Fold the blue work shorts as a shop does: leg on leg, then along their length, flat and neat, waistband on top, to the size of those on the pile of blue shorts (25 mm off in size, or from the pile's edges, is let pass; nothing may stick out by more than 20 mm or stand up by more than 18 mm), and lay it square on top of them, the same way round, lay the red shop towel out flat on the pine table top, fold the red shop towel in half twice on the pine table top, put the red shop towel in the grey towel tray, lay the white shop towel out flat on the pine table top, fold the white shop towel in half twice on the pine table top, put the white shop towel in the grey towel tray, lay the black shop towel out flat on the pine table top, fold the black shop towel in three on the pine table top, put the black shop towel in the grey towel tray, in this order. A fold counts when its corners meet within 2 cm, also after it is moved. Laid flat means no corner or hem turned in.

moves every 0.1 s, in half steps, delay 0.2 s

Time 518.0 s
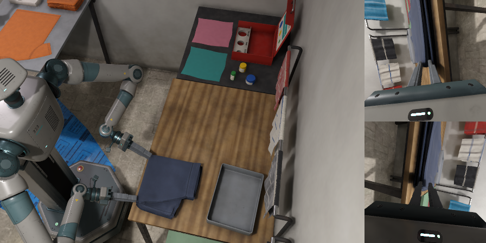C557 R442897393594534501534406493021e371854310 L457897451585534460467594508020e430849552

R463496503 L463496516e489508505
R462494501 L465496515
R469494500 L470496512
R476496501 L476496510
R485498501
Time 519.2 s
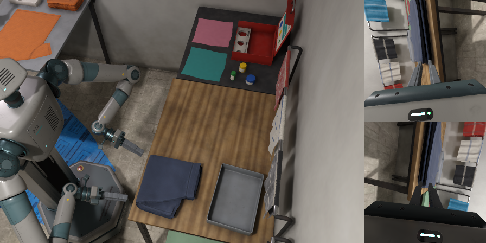C557 R433897393594534501534406493021e366856310 L448897454585534460467594508020e427852554

R520438499492490488500e520464481 L516438501505510487500
R530424496489486487500e525450474 L528424502505514484500
R542416495488486486500 L540416505505514484500
R551416495487486487505 L549416505505514484505e525422537
R555420495487486487500 L554420505505514484500e522420536
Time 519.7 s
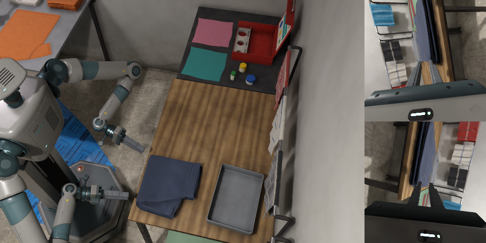C557 R439884392596527507527404501030e369850306 L453884454585527455476596513030e430844558

R555428495485486487500 L554428505506514481500e518422536
R547444495481486485500 L546442506509514478500
R538456495479486484504 L537456506514514475504
R532466497475486481500 L532466506516514474500
R531470496475488481500 L534470505517512471500
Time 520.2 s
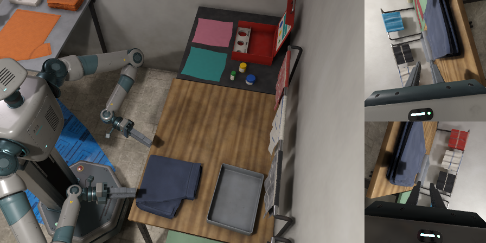C557 R449872391597519513518403514035e374839301 L462872455583519448490597520034e433830565

R534472497472488480500 L538470508517512471500
R536472496473488482504 L538472510517512471504
R540470496473486482500e515462490 L542472513517512471500e500456522
R540470496473486482500e515460490 L544472512515514472500
R544472494473486482500e516460492 L548470512517514471500
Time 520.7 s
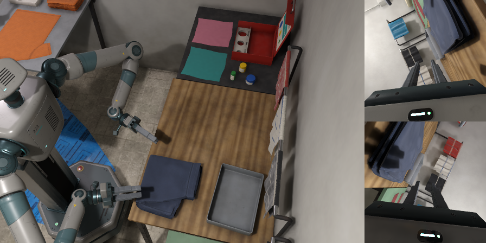C557 R456866391598510519503406533039e375833299 L470866457581509443512594532038e432822570

R546472493473488482505 L551472513518514473505
R548472494473488482500 L554470514518512473500
R548472494473488482500 L555472515516512474500
R551472495473488482500 L557472516515512472500
R554472491473488482504 L558472518517512471504
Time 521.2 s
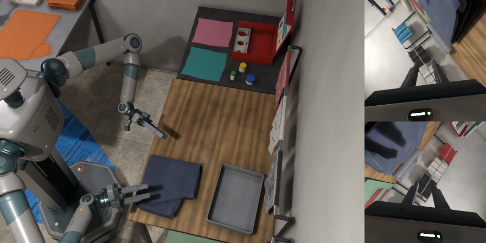C557 R466860389596501527487415550044e378825297 L481860460577501436533585541043e431814574

R556472492473486482500e520464499 L560472517517512471500
R556472492473486482500e521464501 L562470516517512471500
R556472492473486482500e521466503 L564472517515512472500
R556472492475488481503e522470505 L565472519516512474503
R548476494479490484500 L555478515513510478500
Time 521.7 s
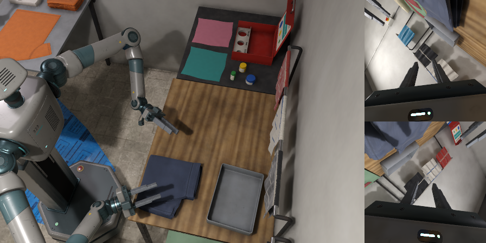C557 R478855388593495536471428564048e381818297 L494855463570494429553571546047e430808577

R536482496483492488500 L542482513512508483500
R521488498 L521490507
L508492503504502496500
hold
R497498499
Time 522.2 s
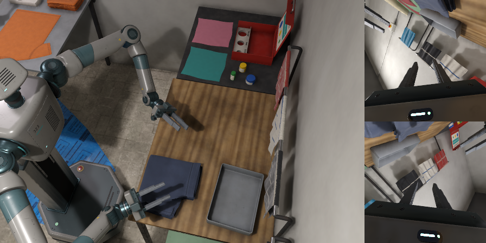C557 R486852387590492542463438569051e384815297 L503852465565492425563561548050e430805577

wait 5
L496496497
hold
hold
hold
L498498501 B500501500
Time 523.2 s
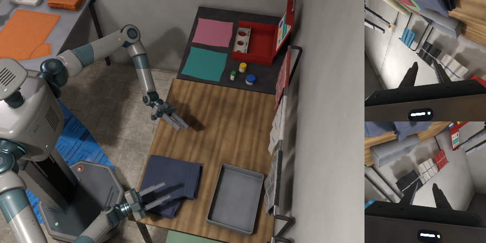C557 R486852387591492542463438569051e384815297 L502852465565492425563561548050e430805577

B502504500
B505510500
B509519500
B513527500
B517534500
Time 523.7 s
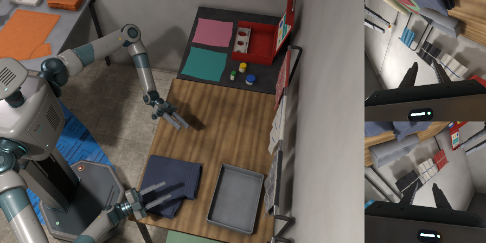C557 R488852389591492542462438569051e387815301 L505851468565492425563561548050e433805581

B520541500
B523547500
B525552500
B528557500
B530561500
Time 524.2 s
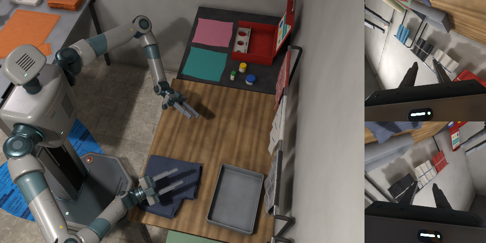C557 R503852409590492542463438569051e402815320 L520852487565492425563561548050e448805600

B531564499
B532565500
B533567500
B533567500
B532566499
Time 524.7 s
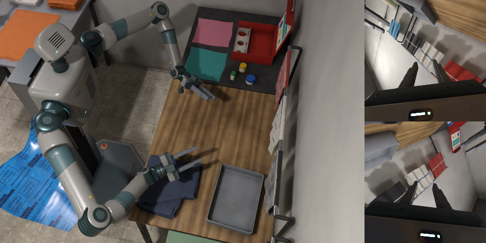C557 R526852438591492542463438569051e424815348 L543852516565492425563561548050e471805629

L497498499 B531564500
B530561500
B528558500
B526553500
B523548500
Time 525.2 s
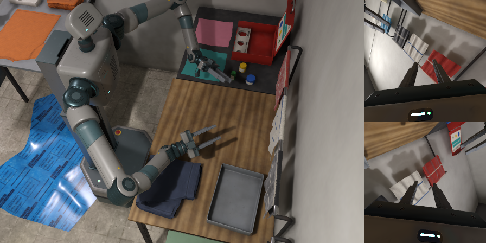C557 R548852467591492542463438569051e447815377 L565852545565492424563561548050e493805657

B521542500
B517535500
B514528500
B510520500
B506513500
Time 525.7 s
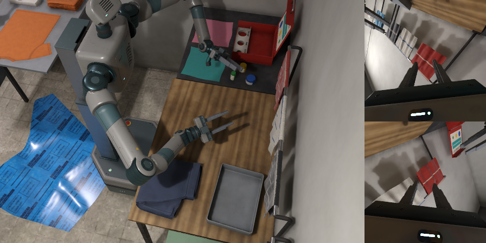C557 R563852485591492542463438570051e461815395 L580852563565492424563561548050e508805675

hold
hold
hold
hold
hold
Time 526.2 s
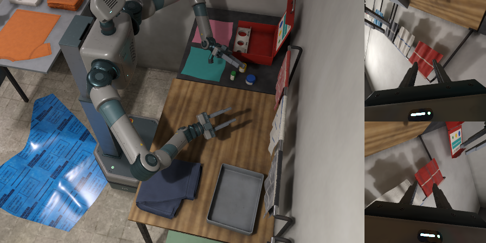C557 R564852487591492541463438569051e463815397 L581852565565492424563561548050e510805678

hold
hold
hold
hold
hold
hold
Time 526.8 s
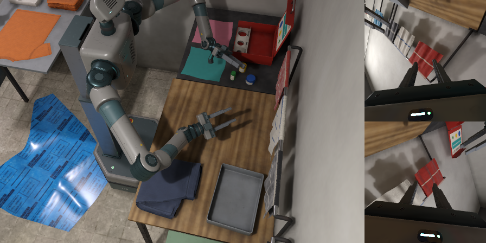C557 R565852487591492542463438569051e463815398 L582852565565492424563561548050e510805678

E503499
E520492
E546482
E569473
E573472
E554479
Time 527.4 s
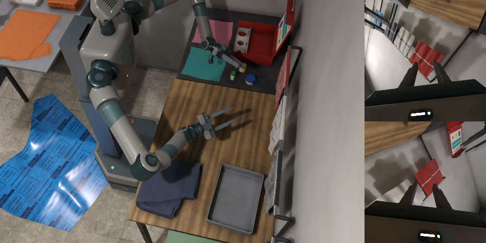C557 R565852487591492542463438569051e463815398 L582852565565492424563561548050e510805678

hold
hold
hold
hold
hold
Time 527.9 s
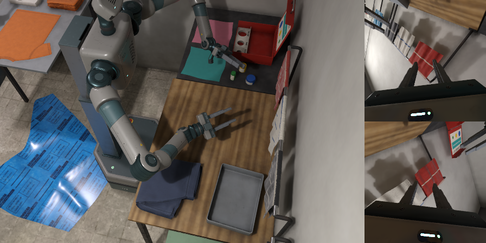C557 R565852487591492542463438569051e463815398 L582852565565492424563561548050e510805678

hold
R510498499498500498500 L510500501501502496500
R526500499493498495500 L527502502503502494500
R548502498489496491500 L547506506507504489500
R562504496487494490500 L564508508508504485500
R572504494484494488500e540500529 L572510506510506483500e533504463
R574504496484494486500e545500532 L575510504509506481500e540504452
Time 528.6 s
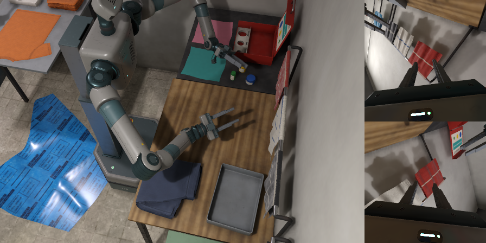C557 R571853487589491544459443572051e466815400 L588853566563491423567556548050e512806675

R574504496482494484500e549496536 L575510502509506479500
R574504498482494484500 L575508500511506478500
R575502500479492483500 L572508498513506476500
R575502502478492483500 L572508496513506476500e533528445
R573502504476492483500 L568508493513506474500e534534439
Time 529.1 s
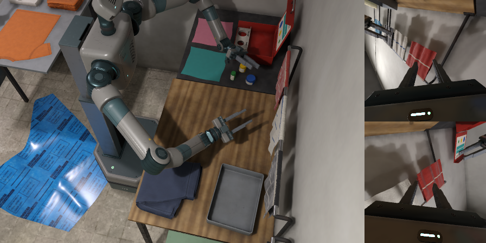C557 R587854486586487550450458576051e475815407 L604855566557487419577542548050e520807666

R570504509478494483500 L565506489511506474500e532534435
R570504513480494485500 L562504482511506478500
R571504517484496486500 L561504472509504481500
R569502521486496488500 L555502456508504483500
R562502526486496488500 L545502445508504483500
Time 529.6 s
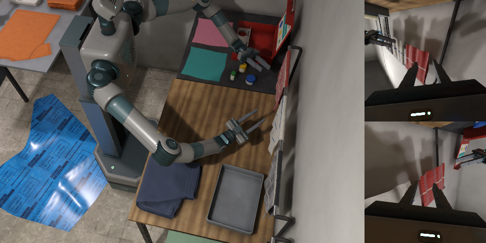C557 R603855488581485556442476578051e486816417 L618857564550485415585524546050e526812653

R546502526488496489500 L529500446506504487500
R529500522491498493500 L516498453505502489500
R514498514 L504496471503500494500
R503496508498500498500
hold
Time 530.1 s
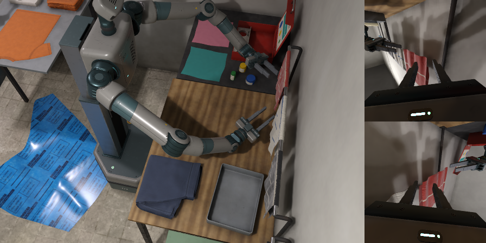C557 R613856493579484560438486577051e494817428 L625858554547484413588514545050e531816640

hold
hold
R503496504 L501496494
R509494509 L504496485
R518492516 L509494475
R523492519 L512494470
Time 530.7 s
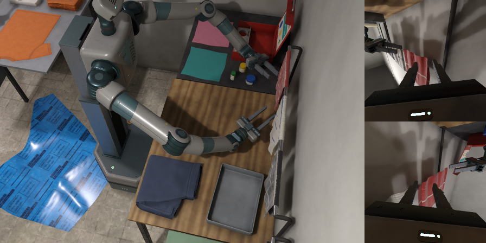C557 R614855494578484560438486577051e494817429 L626858553547484413588513545050e531817639

R527492523 L514492466
R528494525 L513492464
R523494519 L512492470
R516494516 L507492477
L504494487
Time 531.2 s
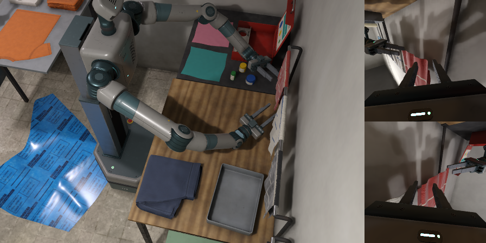C557 R619855499578484560438486577051e498818435 L629857546547484413588513545050e533818633

hold
hold
hold
hold
hold
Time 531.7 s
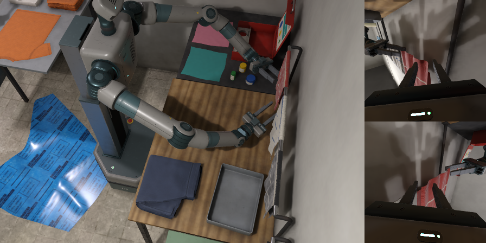C557 R621854500578484560438486577051e499818437 L630856545547484413588513545050e534818631

hold
hold
hold
R496496499500500500490 L496496499500500500490
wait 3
R496498501500500500490 L496498501500500500490
hold
hold
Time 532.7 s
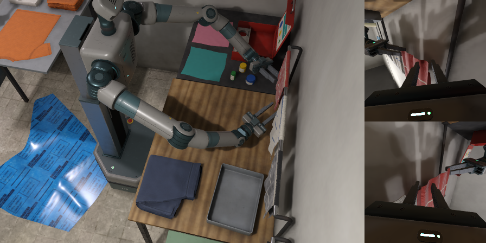C557 R621854499578484560438486577031e499818437 L630856545547484413588514545030e534818631

hold
R496496501500500500490 L496496499500500500490
hold
hold
hold
